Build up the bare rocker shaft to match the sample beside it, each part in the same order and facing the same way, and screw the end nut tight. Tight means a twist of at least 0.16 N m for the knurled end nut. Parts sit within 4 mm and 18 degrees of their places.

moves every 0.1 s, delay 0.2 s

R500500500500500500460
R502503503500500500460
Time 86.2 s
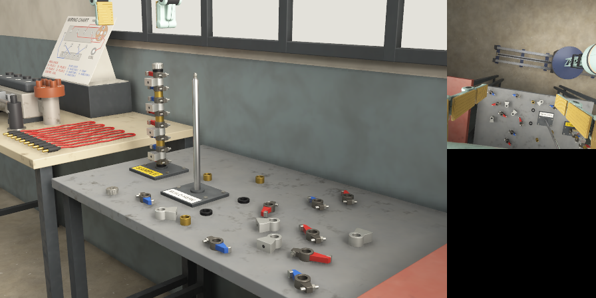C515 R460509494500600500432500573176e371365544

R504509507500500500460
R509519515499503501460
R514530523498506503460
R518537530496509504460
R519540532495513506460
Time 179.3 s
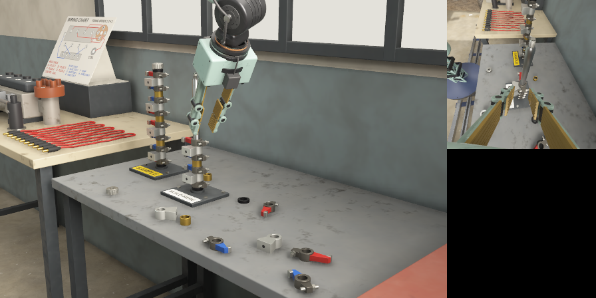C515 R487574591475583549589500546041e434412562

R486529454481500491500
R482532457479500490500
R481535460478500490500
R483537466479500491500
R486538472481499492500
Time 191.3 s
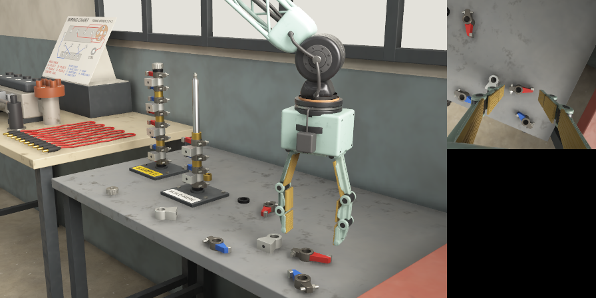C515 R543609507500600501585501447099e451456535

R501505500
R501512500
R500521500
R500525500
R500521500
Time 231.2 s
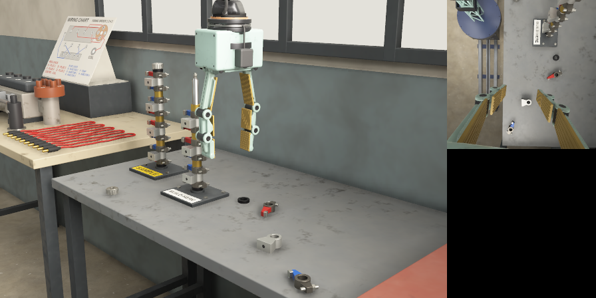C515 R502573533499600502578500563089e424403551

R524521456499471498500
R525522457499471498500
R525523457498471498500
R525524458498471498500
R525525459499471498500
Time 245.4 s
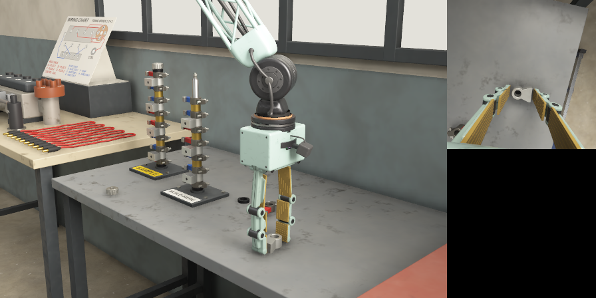C515 R524620522500600500431500427055e449446542

hold
R500499500500500500490
R500493500500500500490
R500486500
R500476501
R499468502
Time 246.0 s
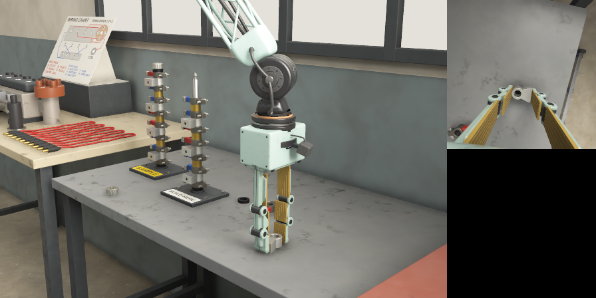C515 R524618522500600500431500427052e448443542

R497459504
R496452508500501501500
R493451514
R490451518
R488454522501501502500
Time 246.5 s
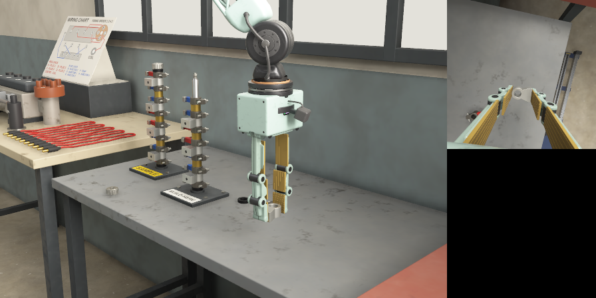C515 R523597524502600499431501428052e440426546

R487455525
R485457528501501502500
R483458530
R483460532501501502500
R483462533501501502500
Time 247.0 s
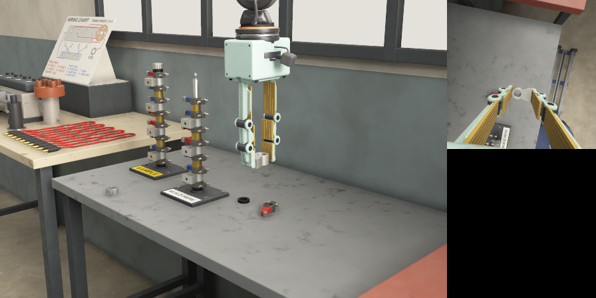C515 R515572537502600499429501429052e427406556

R482463534501501502500
R481463535501501502500
R481464535
R481466536501501502500
R480468537
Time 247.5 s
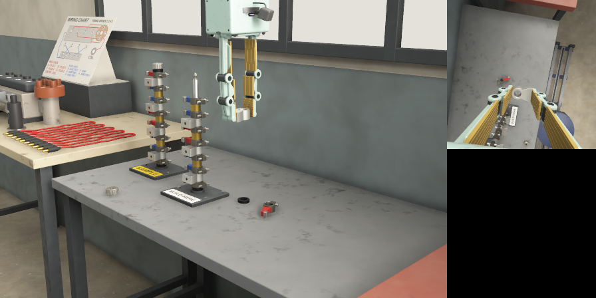C515 R505552556502600499428501430052e413389568

R480469539501501502500
R479470540
R478473541501501502500
R476478543
R477484544501501502500
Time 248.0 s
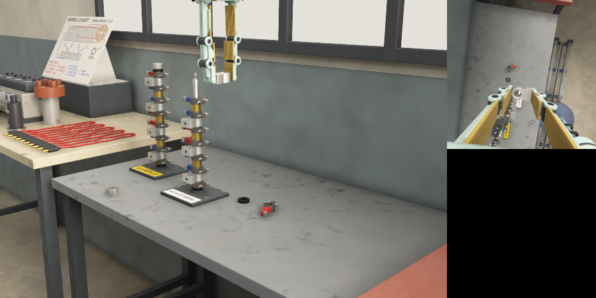C515 R494535576502600499427501432052e398376580

R477492543
R479500540
R483507533
R488511525502500501500
R492511516
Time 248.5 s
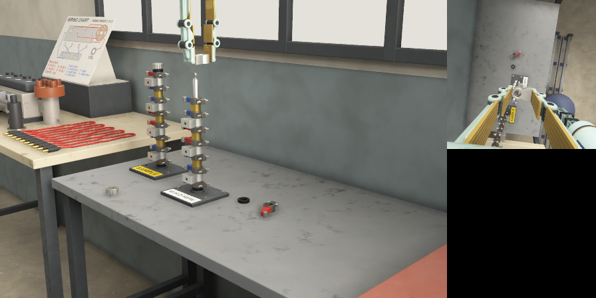C515 R482530598501600498426500433052e390371590

R495507509
R498503503
hold
R500500500
hold
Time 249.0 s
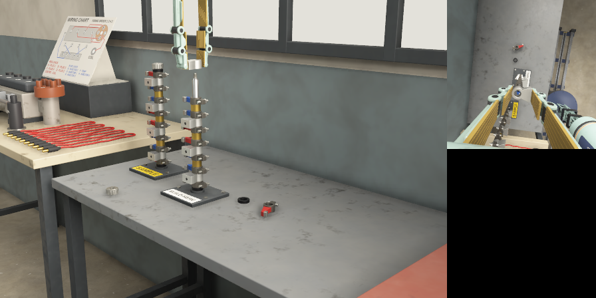C515 R479533605500600500426500433052e390371592

R500501500
R500504500
R500507501
R499510501
R499511500
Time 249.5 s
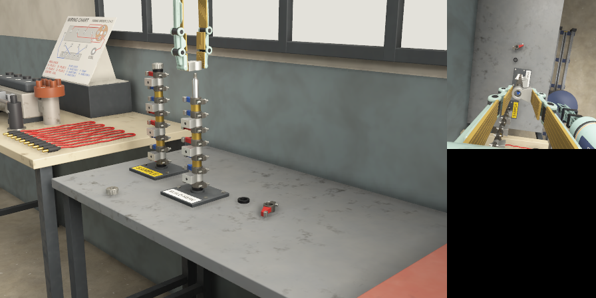C515 R479535605500600500426500433052e391372592

R500512500
R501512500
R500516500
R500520500
R501523501
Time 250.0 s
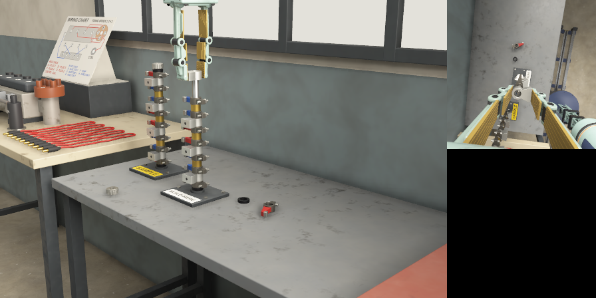C515 R478541605500600500426500433052e394374593

R500522500
R500516500
R500509501
R500503501
hold
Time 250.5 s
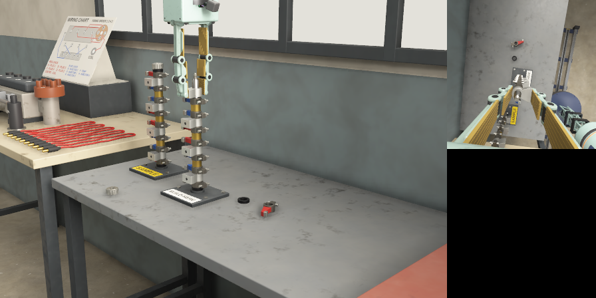C515 R478552605500600500426500433052e401379594

hold
R500501500500500500517
hold
hold
hold
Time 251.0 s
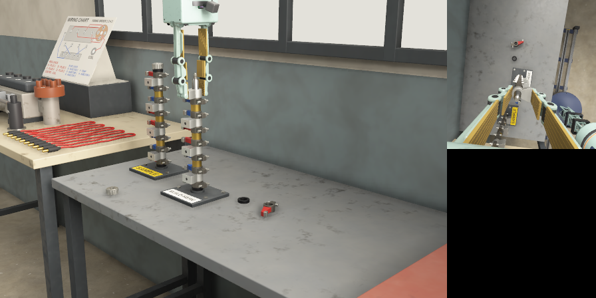C515 R478552605500600500426500433053e401379594

hold
hold
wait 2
R501494500
R502487498
R504482495
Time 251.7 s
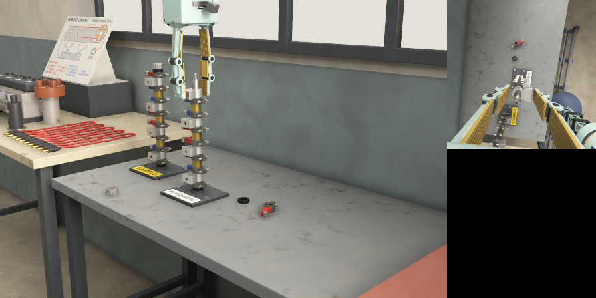C515 R478552605500600500426500433069e401379594

R508482491
R515484483
R523488475500500500530
R530502472500498501500
R533518472500496500500
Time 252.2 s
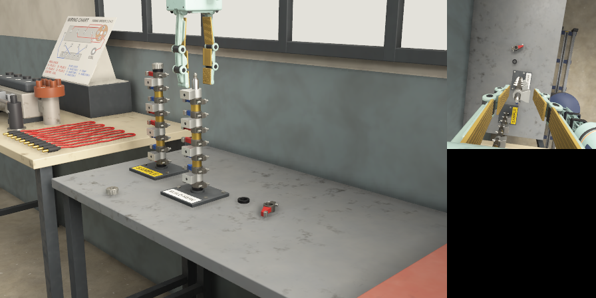C515 R484543599501600500426500433069e399377589

R534531476500494500500
R531536479499493499500
R530540483499492498500
R528541484499492498500
R528542485499492498500
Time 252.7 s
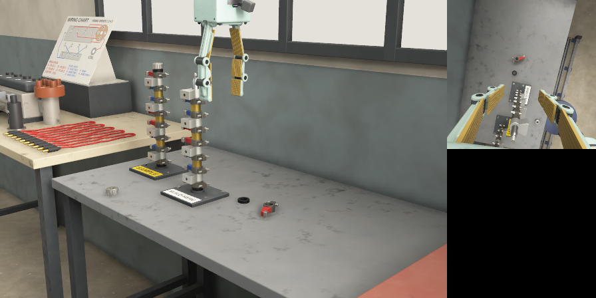C515 R501556586498600501433499426099e418393583

R527543486499492497500
R526544486500492497500
R525544487500492497500
R525546489499492498500
R522546490499492498500
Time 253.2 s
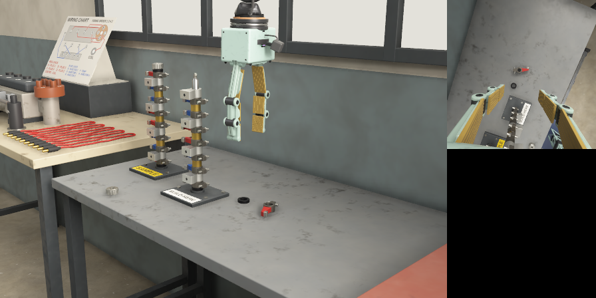C515 R514576579498600501444499417099e432408579

R519544491500493497500
R515541492500494497500
R511534495
R507528497
R503518499
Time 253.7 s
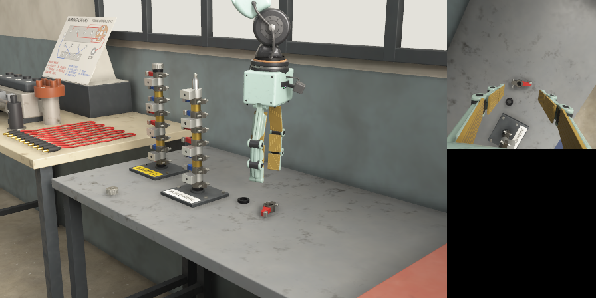C515 R526601573498600501456500410099e447432575

R501512500499499498500
R500506501
hold
hold
hold
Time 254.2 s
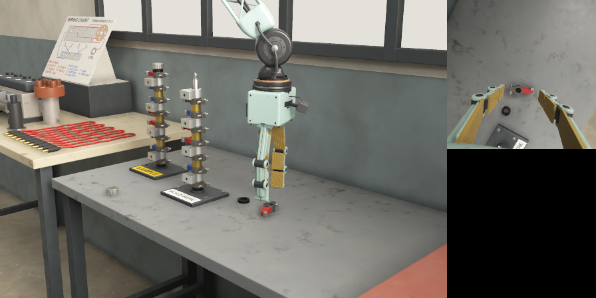C515 R527609573499600500457500410099e449436575

R500505500
R500512500
R500521500
R500525500
R500521500
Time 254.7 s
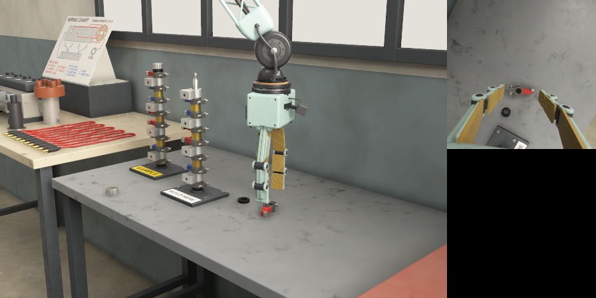C515 R527612573500600500457500410099e451439575

R500513500
hold
R500502500
hold
hold
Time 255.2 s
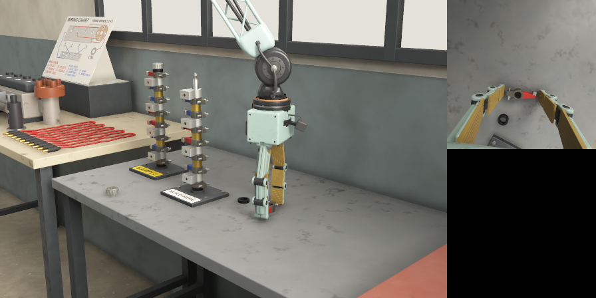C515 R527620573500600500457500410099e453444575

R500500500500500500475
hold
hold
hold
hold
hold
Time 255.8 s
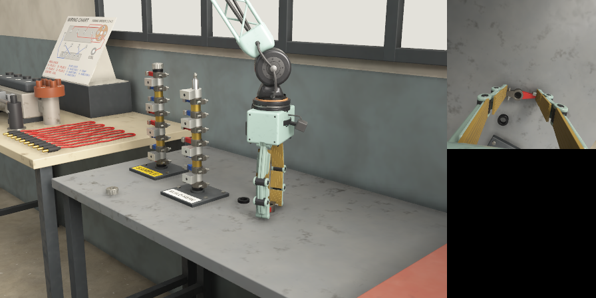C515 R527620573500600500457500410082e453444575

R500499500500500500490
R500493500
R500486500
R499475500
R499467501501502500500
R498456502501508501500
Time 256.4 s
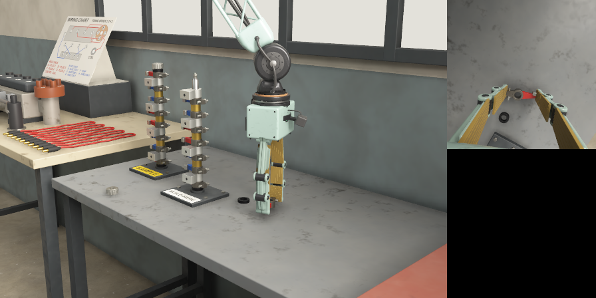C515 R527614573501600500457500410082e451439575

R497450502500516501500
R494446504500523501500
R491446506500528501500
R489447508500531502500
R487448510501531502500
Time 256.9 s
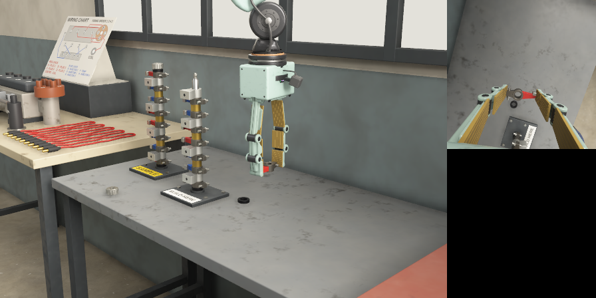C515 R524588574502600500430501429082e440419577

R485449511501531502500
R483450512500531502500
R481451514500531502500
R480451515500531502500
R478452516501531502500
